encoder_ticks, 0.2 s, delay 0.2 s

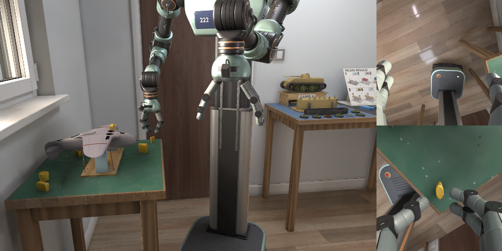R joints -52 27 121 18 -67 115, 140 -323 65, 0 0 -100, -18 -98 0, 29, tips 0 -24 146, 12 22 147, -12 22 147. L joints 41 -13 67 -10 -108 95, 606 131 266, 0 0 -100, 0 -100 0, 126, tips 0 75 145, 12 -74 147, -12 -74 147. Torso joints 919. Base. Camera 1271 263 428, -91 -33 -26, -34 94 -1
1462,2358,3424,2252,1283,3358,29,0,-24,146,12,22,147,-12,22,147,2512,1901,2808,1930,818,3132,126,0,75,145,12,-74,147,-12,-74,147,919,0,0,2048

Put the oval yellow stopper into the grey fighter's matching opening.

1479,2336,3392,2247,1292,3325,27,0,-21,146,12,20,147,-12,19,147,2511,1901,2809,1930,818,3132,126,0,75,145,12,-74,147,-12,-74,147,919,0,0,2048
